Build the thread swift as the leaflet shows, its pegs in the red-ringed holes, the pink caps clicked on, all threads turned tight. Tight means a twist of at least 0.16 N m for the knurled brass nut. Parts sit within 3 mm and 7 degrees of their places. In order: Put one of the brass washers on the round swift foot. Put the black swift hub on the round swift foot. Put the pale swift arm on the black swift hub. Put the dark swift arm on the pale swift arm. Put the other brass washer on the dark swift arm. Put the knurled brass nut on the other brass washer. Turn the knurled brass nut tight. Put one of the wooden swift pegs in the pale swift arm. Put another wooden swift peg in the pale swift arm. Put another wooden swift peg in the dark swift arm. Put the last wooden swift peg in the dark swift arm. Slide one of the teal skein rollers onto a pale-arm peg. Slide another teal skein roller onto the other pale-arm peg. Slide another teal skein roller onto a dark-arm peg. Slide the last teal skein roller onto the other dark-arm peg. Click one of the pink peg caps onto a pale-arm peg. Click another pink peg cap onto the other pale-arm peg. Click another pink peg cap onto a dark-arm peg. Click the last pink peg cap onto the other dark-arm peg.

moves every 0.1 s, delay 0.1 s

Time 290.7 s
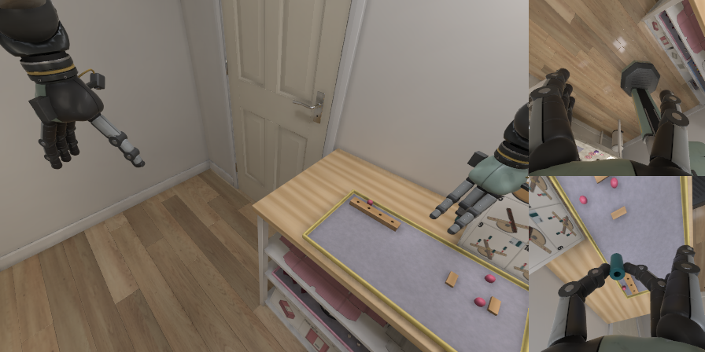C539 R617603343500600501408500461015t500483644i523588640m500516646r477584643e623520269 L418565342499600499599501489126t500576645i523426647m500426647r477426647e394488270

hold
R499499499500499500500
B500499498
R500499499 B498495490
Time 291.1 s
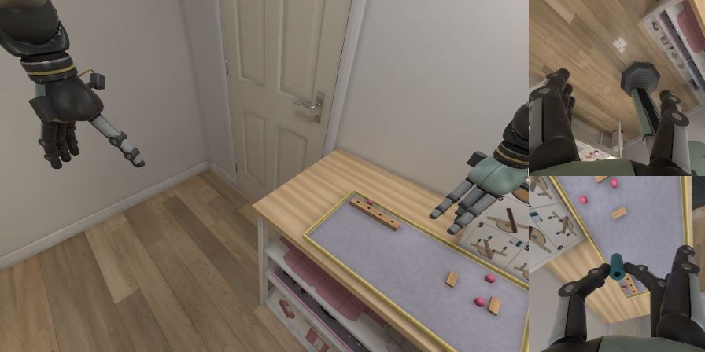C539 R616603343500600501408500460015t500483644i523588640m500516646r477584643e623520269 L418565342499600499599501489126t500576645i523426647m500426647r477426647e394488270

B496489478
B494483466
B493479457
B491474447
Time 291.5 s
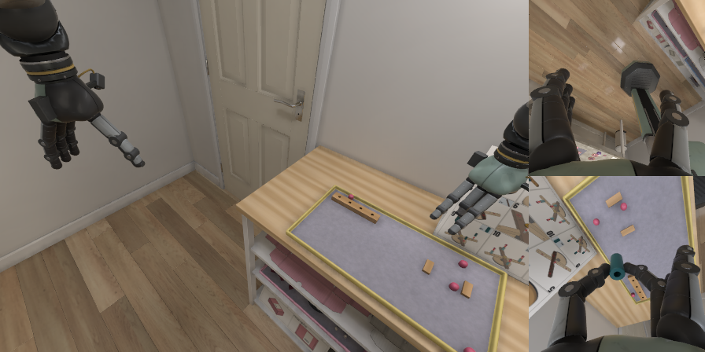C539 R617603343501600500408501460015t500483644i523588640m500516646r477584643e622520271 L418565342500600499599500489126t500576645i523426647m500426647r477426647e393488268

B489471439
B487468433
B486466428
B486464425
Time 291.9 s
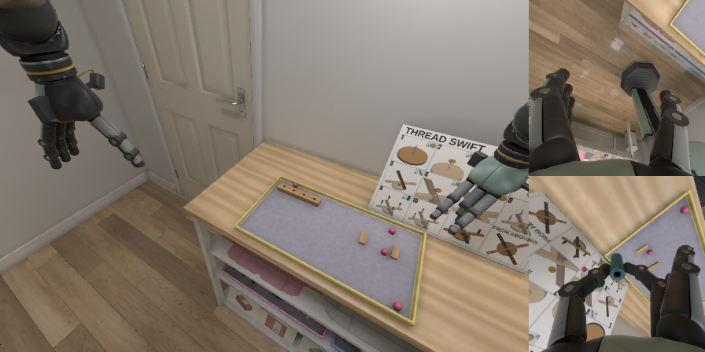C539 R617603342500600500408500460015t500483644i523588640m500516646r477584643e620520273 L418565342500600499599500489126t500576645i523426647m500426647r477426647e390488267

B486463424
B486464425
B486465427
B487467431
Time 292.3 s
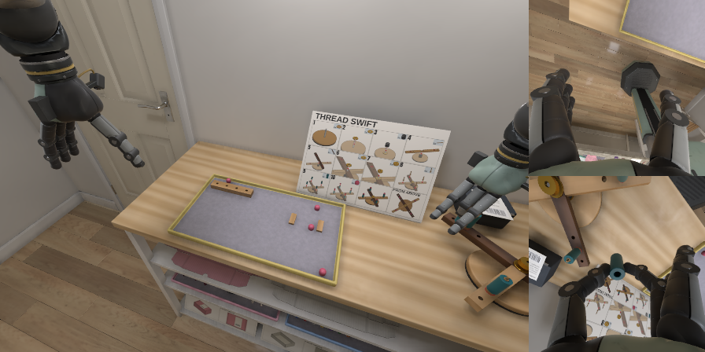C539 R616603343500600500408500460015t500483644i523588640m500516646r477584643e619520273 L418565342499600499599501489126t500576645i523426647m500426647r477426647e390488267

B488470437
B489473443
B491477452
B494482462
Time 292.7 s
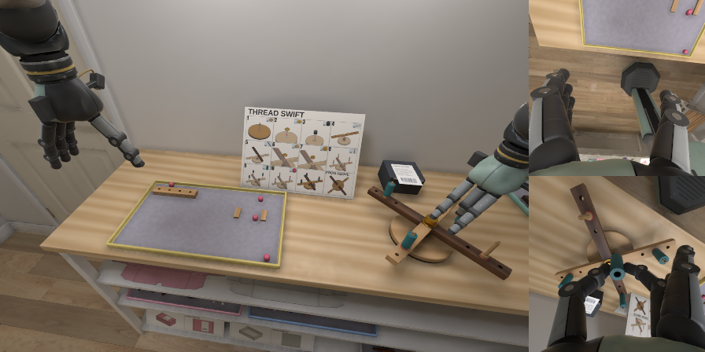C539 R616603343500600501408500460015t500483644i523588640m500516646r477584643e620520272 L418565342499600499599501489126t500576645i523426647m500426647r477426647e391488269

B496487474
B498493485
hold
hold
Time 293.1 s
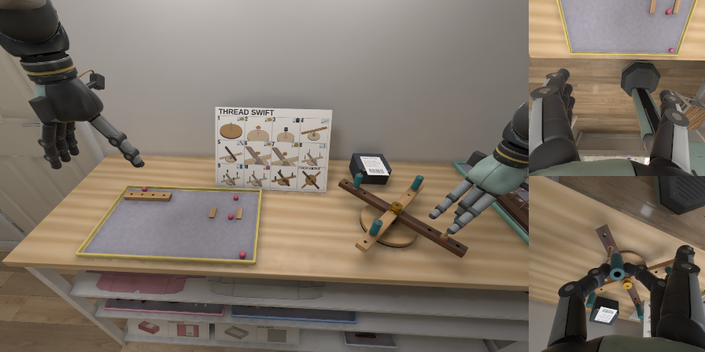C539 R616603343500600501408500460015t500483644i523588640m500516646r477584643e622520270 L417565342499600499599501489126t500576645i523426647m500426647r477426647e392488270

hold
hold
hold
hold
